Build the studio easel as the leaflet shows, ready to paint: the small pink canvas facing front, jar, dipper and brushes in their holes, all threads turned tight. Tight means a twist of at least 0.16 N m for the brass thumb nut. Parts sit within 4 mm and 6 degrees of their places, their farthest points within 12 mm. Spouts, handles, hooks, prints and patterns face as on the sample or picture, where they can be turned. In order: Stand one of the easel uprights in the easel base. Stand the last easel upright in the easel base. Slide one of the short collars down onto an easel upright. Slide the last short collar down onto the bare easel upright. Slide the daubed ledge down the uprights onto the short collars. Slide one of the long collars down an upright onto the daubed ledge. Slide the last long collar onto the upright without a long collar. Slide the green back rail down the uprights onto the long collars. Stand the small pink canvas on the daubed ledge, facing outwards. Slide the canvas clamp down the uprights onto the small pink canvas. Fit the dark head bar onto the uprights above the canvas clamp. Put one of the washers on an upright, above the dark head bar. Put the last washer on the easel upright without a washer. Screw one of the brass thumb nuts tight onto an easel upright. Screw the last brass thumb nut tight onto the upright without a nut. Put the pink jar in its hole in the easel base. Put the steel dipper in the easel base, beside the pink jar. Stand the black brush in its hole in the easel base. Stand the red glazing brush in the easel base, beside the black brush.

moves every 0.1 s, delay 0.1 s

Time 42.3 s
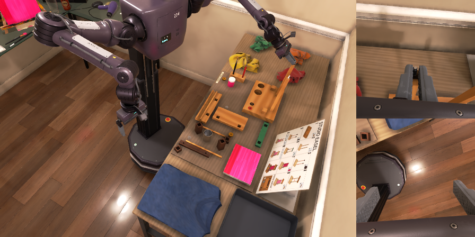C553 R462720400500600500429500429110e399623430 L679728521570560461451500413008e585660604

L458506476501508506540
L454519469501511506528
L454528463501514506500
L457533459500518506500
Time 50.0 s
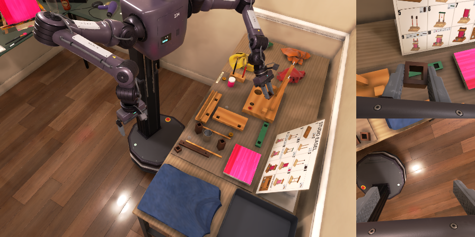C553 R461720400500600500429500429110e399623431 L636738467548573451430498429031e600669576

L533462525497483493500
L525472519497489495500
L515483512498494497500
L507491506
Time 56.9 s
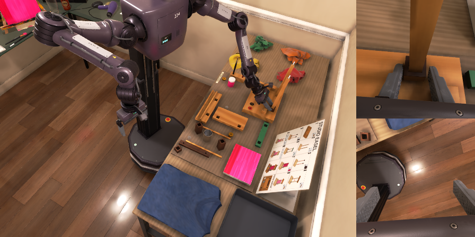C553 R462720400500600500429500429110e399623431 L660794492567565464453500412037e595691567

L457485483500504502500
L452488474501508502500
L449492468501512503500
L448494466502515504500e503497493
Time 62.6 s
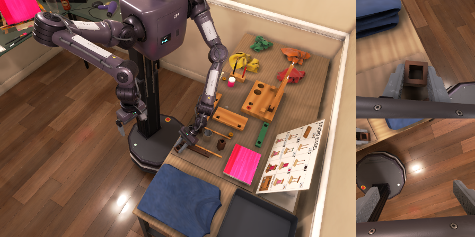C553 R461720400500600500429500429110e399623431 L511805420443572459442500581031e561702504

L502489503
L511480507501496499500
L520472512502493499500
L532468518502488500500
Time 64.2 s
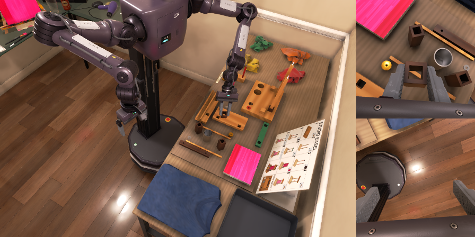C553 R461720400500600500429500429110e399623431 L578765455496581442400492497031e601675560

L550475534501480499500
L550474534501480499500e494482530
L550474534501481499500
L549474534500481498500
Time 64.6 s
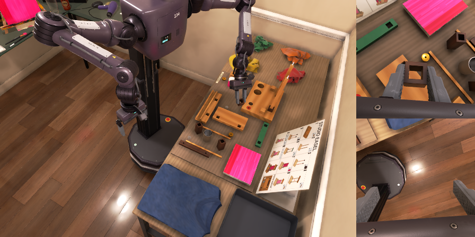C553 R461720400500600500429500429110e399623431 L601754469514582445406493466031e600667577

L549474534500481497500
L549473534499482496500
L548473535499482496500
L548472536499483496500
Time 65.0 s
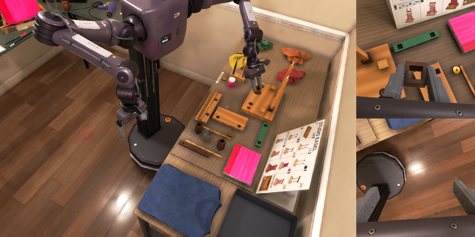C553 R461720400500600500429500429110e399623431 L624742482532581451419496441031e595662589

L548471536498484496500
L547472536498484495500
L546473536498485494500
L542475534498487495500
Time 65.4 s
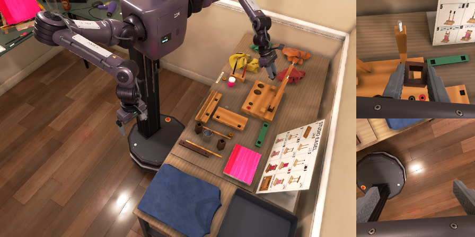C553 R462720400500600500429500429110e399623431 L646730497549577459437499422031e591660597

L538477530498489495500
L527483522498493496500
L517489514499496497500
L507494507
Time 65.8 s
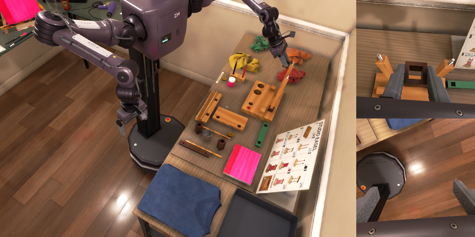C553 R462720400500600500429500429110e399623431 L663721510560572465450499413031e588659601

L501497502500499500500
L498499500
hold
hold
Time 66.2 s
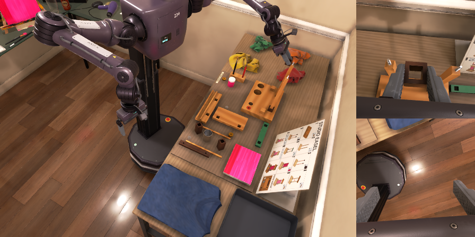C553 R462720400500600500429500429110e399623431 L666720511561572466452500412031e588658601

hold
L498499500
hold
L498499500
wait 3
L504499504499501499500
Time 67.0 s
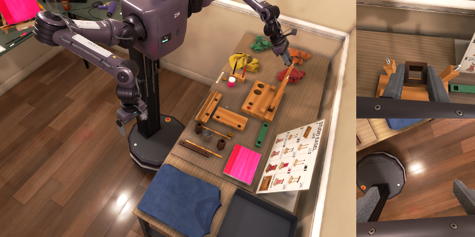C553 R462720400500600500429500429110e399623431 L665720511561572466452500412031e588658601

L511499509499501498500
L520500516499501498500
L526501519499502498500
L521505516499502498500
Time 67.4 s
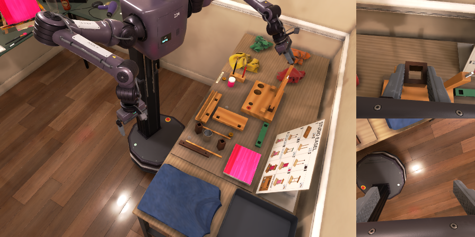C553 R461720400500600500429500429110e399623431 L672720515562570464451500413031e587658602

L513508510499501498500
L505511505
L500513501
L498513500
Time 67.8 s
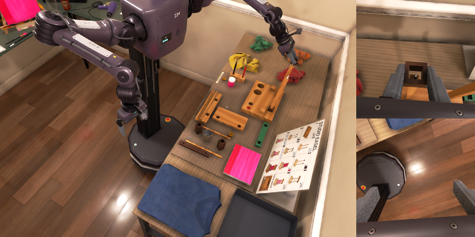C553 R462720400500600500429500429110e399623431 L678724519563568463449499414031e587659602

L499510500
L499506500
L498504501
hold
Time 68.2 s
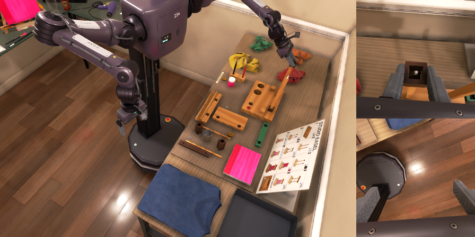C553 R462720400500600500429500429110e399623431 L678729519563568463449500414031e588660601

hold
L499499500
hold
L499500500
L499503500
L499508501
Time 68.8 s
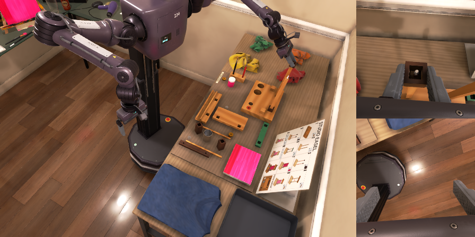C553 R462720400500600500429500429110e399623431 L678729519563568463449500414031e588660601

L500515502
L501522503
L501527504
L500530503
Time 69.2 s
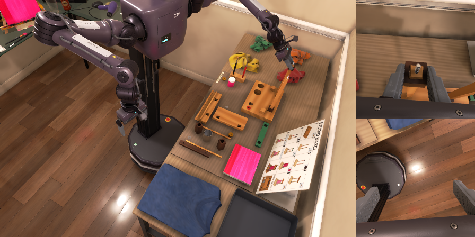C553 R462720400500600500429500429110e399623431 L678736519563568463449500414031e589661599

L500534503
L500539502
L500542501
L499544501
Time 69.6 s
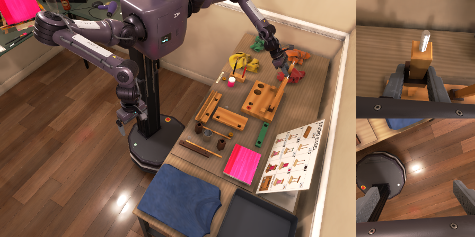C553 R462720400500600500429500429110e399623431 L679752520563569463449500414031e592665595

L499545500
L499545500
L498545500e507524474
L498544501e505527473
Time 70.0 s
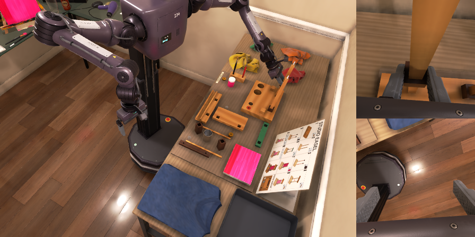C553 R462720400500600500429500429110e399623431 L679773520562569463449500414031e595674586

L499540500e501527474
L499534500e499526476
L499523500e498520481
L499515501
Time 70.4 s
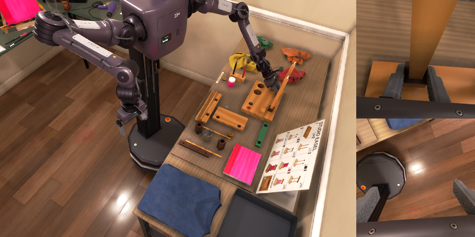C553 R462720400500600500429500429110e399623431 L679791520563568463449500414031e595685575

L499509501
L499504500
hold
L499501501500500500519
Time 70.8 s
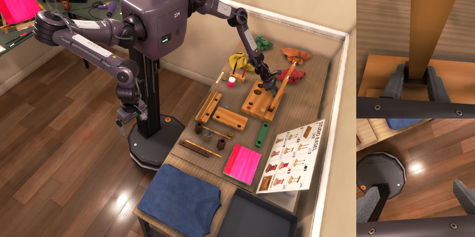C553 R461720400500600500429500429110e399623431 L679796520563568463449500414031e594689572

hold
hold
hold
hold
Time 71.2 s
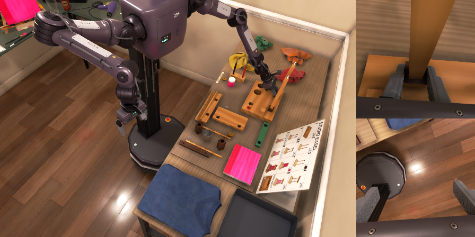C553 R461720400500600500429500429110e399623431 L679796520563568462449500414031e594690572

L500500500
hold
hold
hold
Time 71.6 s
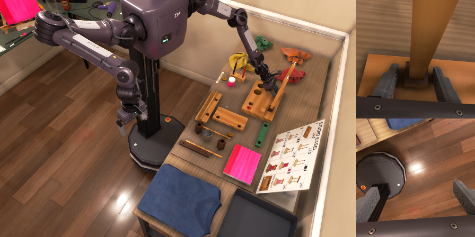C553 R462720400500600500429500429110e399623431 L679796520563568463449500414050e594690571

hold
hold
L500498500
hold
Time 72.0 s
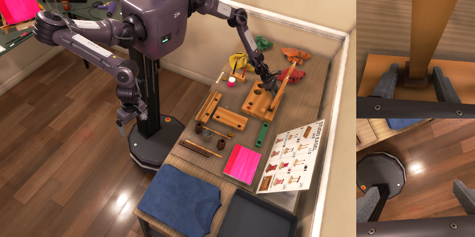C553 R462720400500600500429500429110e399623431 L679796520563568463449500414050e594690571

hold
hold
L496494502
L493488504
L489480507
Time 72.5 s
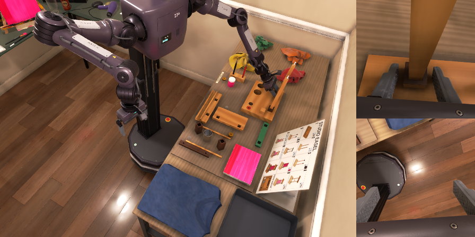C553 R462720400500600500429500429110e399623431 L679795520563568463449500414050e594689573

L483473508
L476468508499499502500
L468467505498497505500
L458470500496493509500
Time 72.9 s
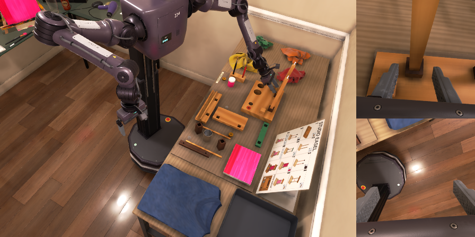C553 R462720400500600500429500429110e399623431 L672784524562569463450499413050e594678585

L450474496494489513500
L444478493493485517500
L441483490493482521500
L439488488492479523500
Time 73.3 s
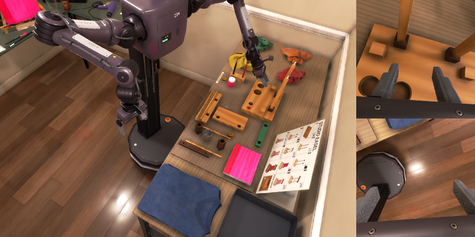C553 R462720400500600500429500429110e399623431 L651772523554577467466484407050e589667598

L438491486492477524500
L437494485494476524500
L437496484495474523500
L437499483497473522500
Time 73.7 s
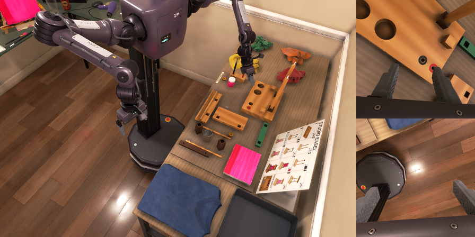C553 R461720400500600500429500429110e399623431 L624768518534590474507470405050e588664600

L437501482499472522500e516510476
L437502482501471520500
L438503483503471518500
L438506484506472515500
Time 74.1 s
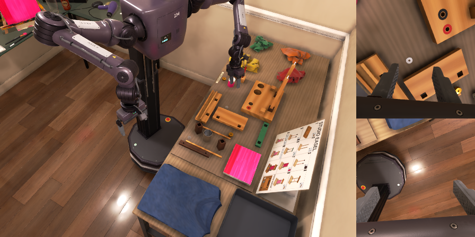C553 R461720400500600500429500429110e399623431 L596768512514597482553478418050e593668592

L440507484507474511500
L446508483507479507500
L453508485507484504500
L467506488505490502500e505513458
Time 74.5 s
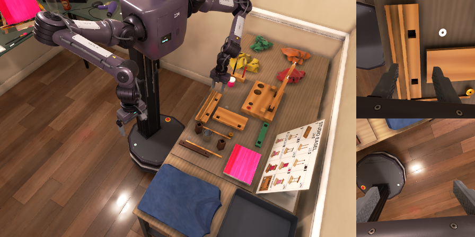C553 R461720400500600500429500429110e399623431 L570771505501600495582496443050e598679573

L479504493502494501500e504501471
L491501497e503497486
Le501499496
L500500502
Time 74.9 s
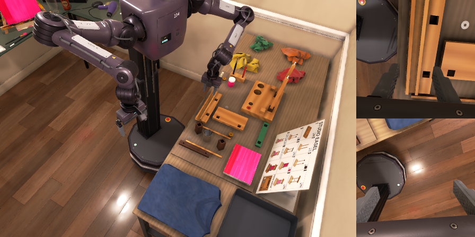C553 R461721400500600500429500429110e399623431 L559773501500600500588499452050e599681560

hold
hold
hold
L500500501
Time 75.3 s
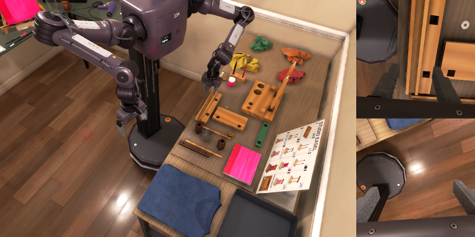C553 R461720400500600500429500429110e399623431 L560773502500600500588500452050e599681560

L500501502
hold
hold
hold
L500507501
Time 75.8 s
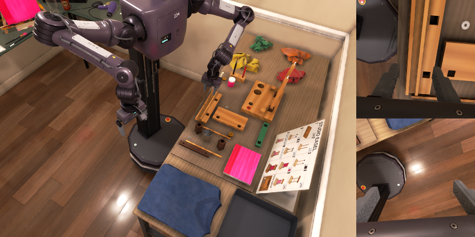C553 R461720400500600500429500429110e399623431 L560773502500600500588500452050e599682560

L500517501
L500528501501500500500
L500536501
L500538502
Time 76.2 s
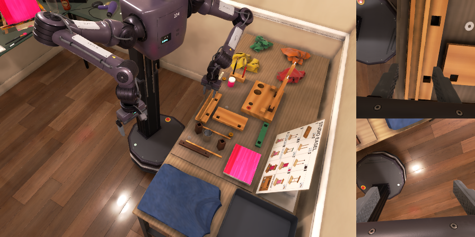C553 R461720400500600500429500429110e399623431 L560780502500600500588500452050e598685559

L500535502500500499500
L500528501
L500522501
L500514501
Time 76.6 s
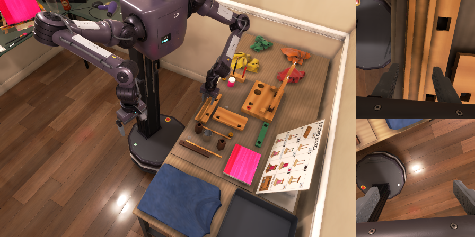C553 R461720400500600500429500429110e399623431 L560796502501600501588500452050e595692557

L500508502
hold
hold
hold
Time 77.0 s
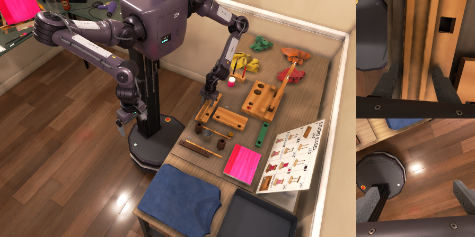C553 R461720400500600500429500429110e399623431 L560800502501600501588500452050e594693557

L500500501500500500460
L500500501500500500460
L499499501500500500460
Le501498497
L500500501499500500463
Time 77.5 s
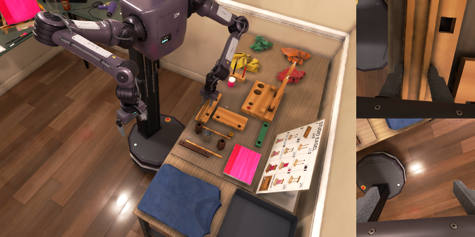C553 R461720400500600500429500429110e399623431 L560800502501600501588500452036e594693557

hold
hold
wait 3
L500495501500500500500
L502489501
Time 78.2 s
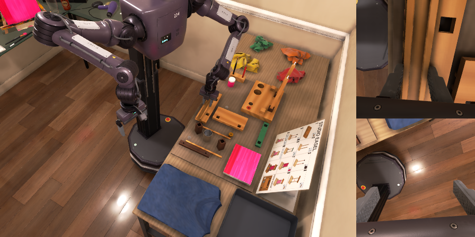C553 R461720400500600500429500429110e399623431 L560800502501600501588500452036e595693557

L507477502499500499500
L514467506498501499500
L524459509496503497500
L534456510495503496500
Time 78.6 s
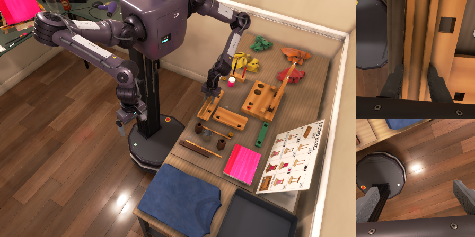C553 R461721400500600500429500429110e399623431 L563791503501600499588499452036e597688561

L540457511495503496500
L544458511496503497500
L545459510
L545460509e497476520
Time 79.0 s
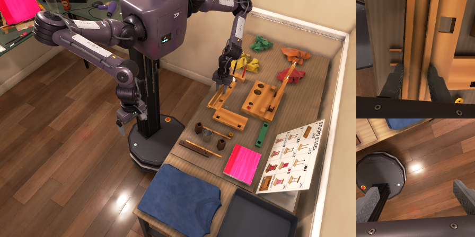C553 R461720400500600500429500429110e399623431 L581772506506599492585490448036e598674577

L546460509501500500500e498477514
L546461508502500501500
L546461508502499502500
L546460508502499502500
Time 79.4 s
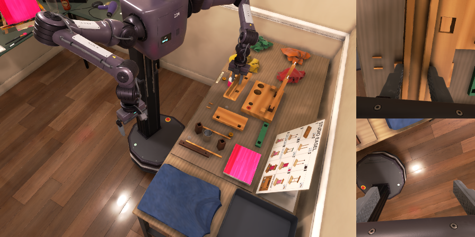C553 R461720400500600500429500429110e399623431 L601755509505600493585492447036e597665585

L546461508502499501500e504487494
L545462508503499501500e507479489
Re502501498 L543462508502499501500e507471484
L542463508502499501500e505466483
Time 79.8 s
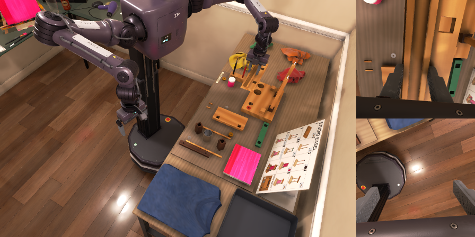C553 R462720400500600500429500429110e399623431 L622738512502600496586496448036e598658583

L540464508502499501500e504464479
L538465508e503467477
L529472507501500499500e502475480
L518482505501500499500e501484485
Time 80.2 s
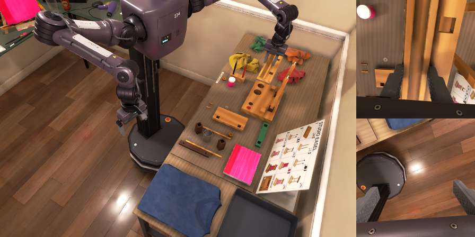C553 R462720400500600500429500429110e399623431 L641723514500600499586500449036e599643575

L508490503
hold
hold
hold
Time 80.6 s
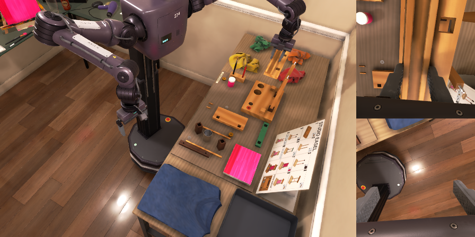C553 R462720400500600500429500429110e399623431 L646718516500600500586500449036e599639572

hold
L498499500
L497499499
hold
hold
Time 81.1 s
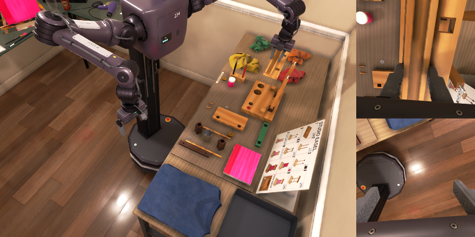C553 R462720400500600500429500429110e399623431 L645718515500600500586500449036e599639572

hold
L506499499
L516499497
L527499494
L534500491500499500500
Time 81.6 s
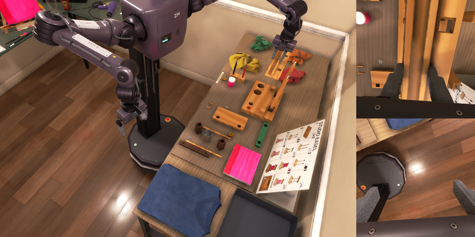C553 R461720400500600500429500429110e399623431 L649718514500600500586500449036e600639568

L530504492
L520507494
L507508498
L496508500
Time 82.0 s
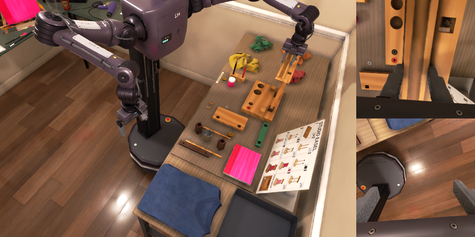C553 R462721400500600500429500429110e399623431 L662721510500600500587501450036e602641552

L492507501
L492504500
L493503499
L494502499
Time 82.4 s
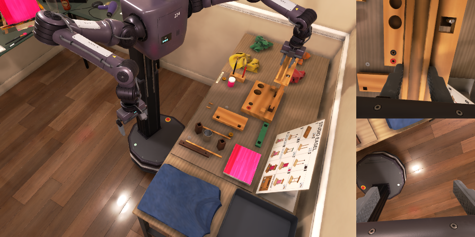C553 R462720401500600500429500429110e399623431 L660724510500600500586500450036e602642554

hold
hold
hold
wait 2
L498497501
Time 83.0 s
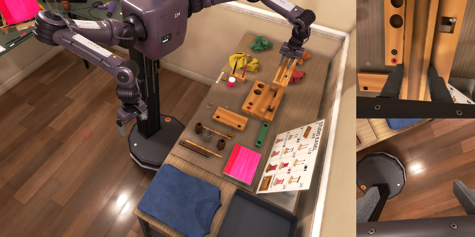C553 R462720400500600500429500429110e399623431 L659725509500600500587500450036e602642555

hold
hold
hold
L500499501
L502499502
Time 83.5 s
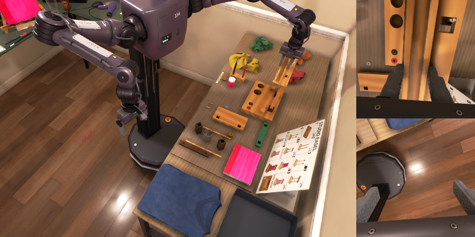C553 R462720400500600500429500429110e399623431 L659725509500600500587500450036e602642555

L503500502
L504501502500501499500
L502503502
L500505502
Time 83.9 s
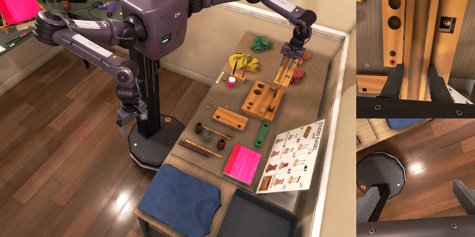C553 R462720400500600500429500429110e399623431 L661726510500600500586500449036e602643554

L499505501
L498503501
hold
L498499501
